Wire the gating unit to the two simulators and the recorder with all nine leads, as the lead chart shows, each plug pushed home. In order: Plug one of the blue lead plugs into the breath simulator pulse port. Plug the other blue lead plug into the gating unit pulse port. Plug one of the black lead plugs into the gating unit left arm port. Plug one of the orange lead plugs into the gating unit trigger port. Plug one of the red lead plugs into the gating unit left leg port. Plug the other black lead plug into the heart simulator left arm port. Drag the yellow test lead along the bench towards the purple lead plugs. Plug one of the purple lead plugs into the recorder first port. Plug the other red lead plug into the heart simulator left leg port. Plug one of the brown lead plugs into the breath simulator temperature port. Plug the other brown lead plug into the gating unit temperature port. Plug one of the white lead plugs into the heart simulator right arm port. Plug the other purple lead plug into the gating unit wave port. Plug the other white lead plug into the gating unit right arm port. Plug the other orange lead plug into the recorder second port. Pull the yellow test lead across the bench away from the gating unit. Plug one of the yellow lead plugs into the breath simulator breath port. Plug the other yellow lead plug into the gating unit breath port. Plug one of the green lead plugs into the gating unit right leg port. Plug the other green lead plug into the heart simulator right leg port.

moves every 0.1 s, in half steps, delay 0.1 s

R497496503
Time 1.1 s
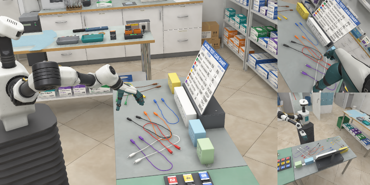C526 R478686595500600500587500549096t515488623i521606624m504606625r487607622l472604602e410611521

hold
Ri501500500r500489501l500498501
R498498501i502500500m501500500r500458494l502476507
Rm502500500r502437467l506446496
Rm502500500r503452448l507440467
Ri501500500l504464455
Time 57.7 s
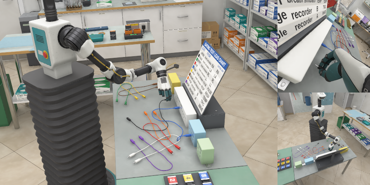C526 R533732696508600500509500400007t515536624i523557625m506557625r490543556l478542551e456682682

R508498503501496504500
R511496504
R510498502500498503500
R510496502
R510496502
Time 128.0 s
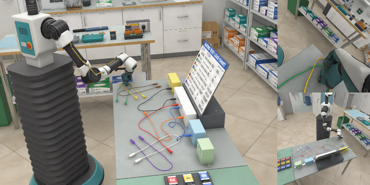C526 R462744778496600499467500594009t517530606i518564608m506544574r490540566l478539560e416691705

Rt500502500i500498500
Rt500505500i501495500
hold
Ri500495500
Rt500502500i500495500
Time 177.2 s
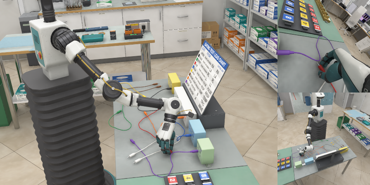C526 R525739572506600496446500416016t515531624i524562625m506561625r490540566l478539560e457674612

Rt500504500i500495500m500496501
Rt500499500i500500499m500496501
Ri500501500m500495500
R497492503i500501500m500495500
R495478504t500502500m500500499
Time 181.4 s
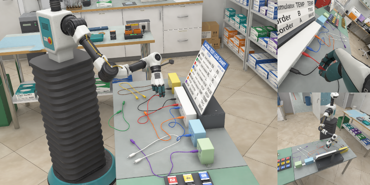C526 R523721695508600500506500400007t515535624i523558625m505554624r489543556l478542551e447673683

B513524510
B508515506
hold
hold
hold
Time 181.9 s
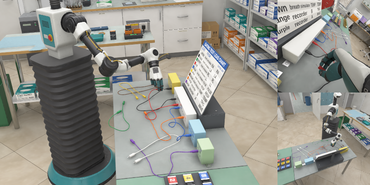C526 R522721709508600501509500400007t515535624i523558625m505554624r489543556l478542551e446673692

hold
hold
hold
hold
Rt501520493
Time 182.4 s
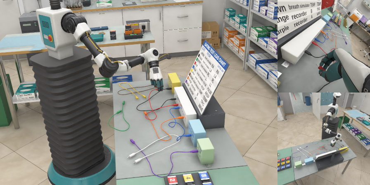C526 R522721709508600501509500400007t515535624i523558625m505554624r489543556l478542551e446673692

hold
hold
hold
R504496526
R509498553
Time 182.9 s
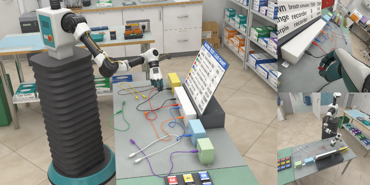C526 R522721709508600501509500400007t514534624i523558625m505554625r489543556l478542551e446674694

R518502585
R521506604
R515508617
R504510621
R497512619
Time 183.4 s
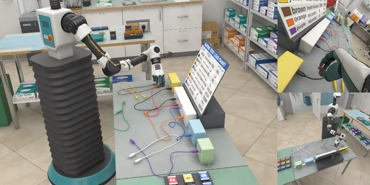C526 R526723732507600501509500400007t514534624i523558625m505554624r489543556l478542551e447685725

R495516619
R495520613
R497526603
R505530575
R510530545
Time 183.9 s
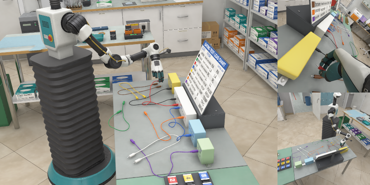C526 R526729760507600500509500400007t514534624i523558625m505554624r489543556l478542551e447683752

R507518518t501520492m501489495
hold
hold
hold
hold
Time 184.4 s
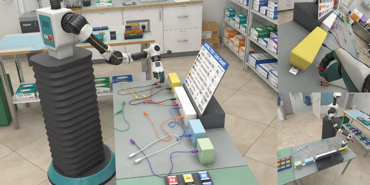C526 R527732763507600501509500400006t514535624i523557624m507555625r489543556l478542551e448681754

hold
hold
R496496498
hold
hold
Ri499494498m498487493
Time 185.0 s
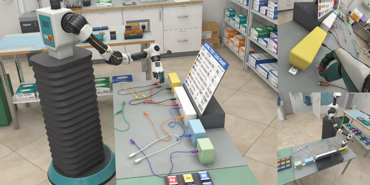C526 R527732763507600501509500400006t514535624i523557624m507555625r489543556l478542551e448682754

hold
hold
hold
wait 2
R500498500499496498500
R504498499500488497500
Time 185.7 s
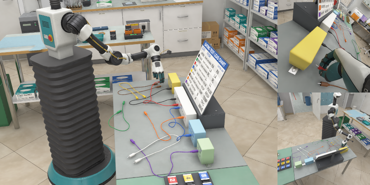C526 R527732763508600501510500400006t514535624i523557625m507555625r489543556l478542551e448682754

R507498499500482497500
R510496499500480497500
R510498499499486498500
R510498499499494498500
R511496501
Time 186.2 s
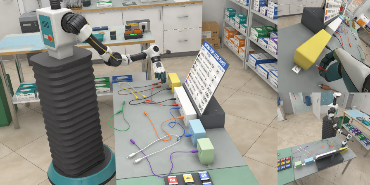C526 R530733763509600501522499402006t514535624i523557625m507555625r489543556l478542551e447683752

R510494502
R510496502
R510496502
R510496502
R508494503
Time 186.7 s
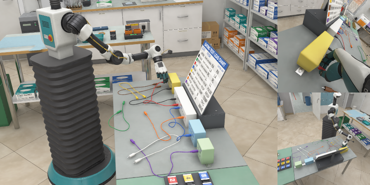C526 R533733763509600501522499402006t514535624i523557625m507555625r489543556l478542551e449680754

R508494503t503520492i500495498m499486492
R510496502
R510496502
R510496505
hold
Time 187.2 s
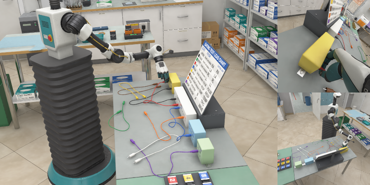C526 R534733763509600501521499402006t515534624i524556624m509554625r489543556l478542551e451678756

R498496501
hold
hold
Rt502521492i499497499
hold
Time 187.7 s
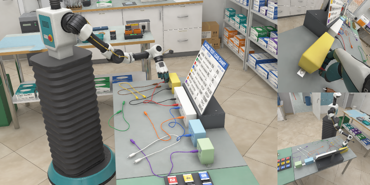C526 R534733763509600501521499402007t515534624i524556624m509554625r489543556l478542551e451679755

hold
R497496500500500500500m496486492
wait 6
Rt503522492
Rt503520493i500498499
Rt501509498i500499500m498494497
R498496501t500499500i500501500m500501500
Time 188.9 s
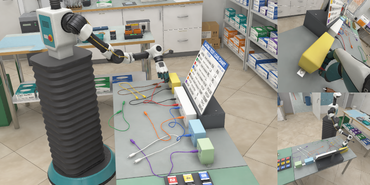C526 R534733763509600501521499402007t516533624i524557624m509554625r489543556l478542551e450679755

Rt500498500i500503500m501503500
Rt500497500i500504500m501503500
Ri500503500
Rt500500499
R493498501502506499500
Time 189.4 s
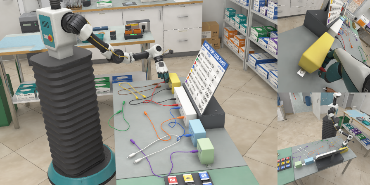C526 R534733764509600501521499402014t516530624i524560624m510558625r489543556l478542551e450679755

R483500502503514497500
R479502500503518497500m500501499
R479502500502516496500i500499500
hold
R492498499500504500500m500501500
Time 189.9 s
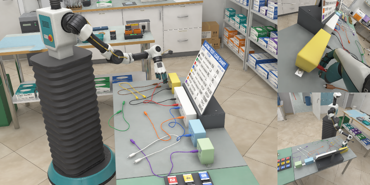C526 R531734764512599501510500401014t516531623i524560624m510559624r489543556l478542551e449680755

hold
hold
Rt499500501i500501501m499500501r500498505l501498505
Rt499503501i500498501m497496501r501497511l501497509
Ri500497501
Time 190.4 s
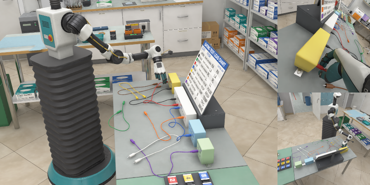C526 R531734764512599501509500400013t515532624i524560625m508559625r490541561l479540556e449680755

Rt500505500i500495500m498495500
Rt500505500i500501500m499495500
Rt500502499i499499499m499499499
Rt501514495i498491497m499494497r500500498l500500499
Rt503525490i497485495m499489494r500500497l500500497
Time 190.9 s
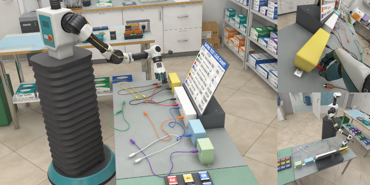C526 R531734764512599501509500400008t515535624i524558625m506556625r490540566l479539560e449680755

Rt504530486i497483493m499486492l501500497
Rt504530486r500500497l501501497
Rr500500497
R501496502l500500498
R505496503i497483493r500500497l500500498
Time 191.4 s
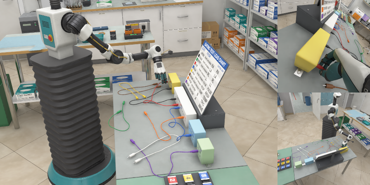C526 R531734764511599501509500400005t514536624i524558625m505555625r491540561l479540555e449680755

R510494505
R514494507m501486492r499500497l500501498
R519492510
R523492512
R525492513t504530486m495486493r500501499l500501498
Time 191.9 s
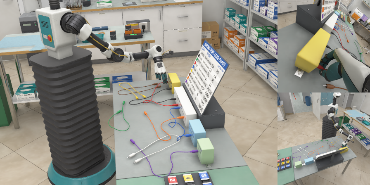C526 R533734764511599501509500400005t515536624i525557626m510555625r490540558l479541553e452677758

R522494513
hold
R515494511r500501499
hold
hold
R505494506502498499500t508528488r500501500
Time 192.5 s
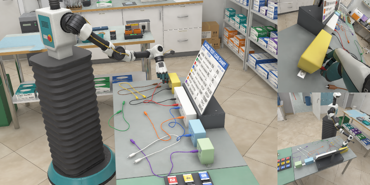C526 R534734764510599500509500400005t510537623i525558626m501555625r490542556l478541551e453675759

R497496503t507518493i497490496m505492495r500500502l500499501
R496496501500500500500t505502499i499500499m505503499r500499506l501498505
R496494501t504493501i500506500m504509501r500499505l501498508
R487478503t503492501i500506500m501509501
R471462504500496500500t502492501i499505500m501508501r500500502
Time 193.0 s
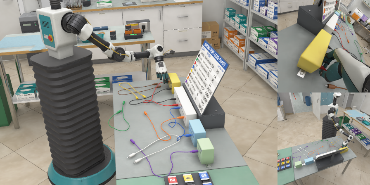C526 R533733765510599501509500400017t515531624i525563626m506563625r490541562l479539558e452677757

R446454505500488500500t500497501i499502500m500502500r500500502l500500502
R424456508501480502500i499500500r500500502l500500501
R410470512500472503500t500501500r500500502
R408486516500466503500r500500502
R427508513498472504500
